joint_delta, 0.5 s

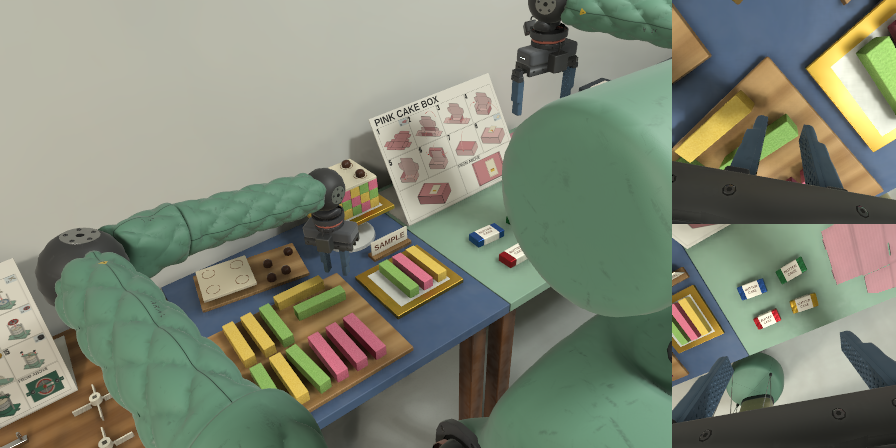R joints 104 62 -92 96 -83 98 -146, 791 -463 1143, 1 0 -100, 0 -100 0, 110. L joints 92 26 -107 90 91 -74 21, 825 27 863, -1 0 -100, -69 -72 1, 34. Torso joints 662. Camera -81 269 1642, 79 -22 -58, -35 -93 -12

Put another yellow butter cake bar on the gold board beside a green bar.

R502500501499501502499500 L504534493496501503251500 T497
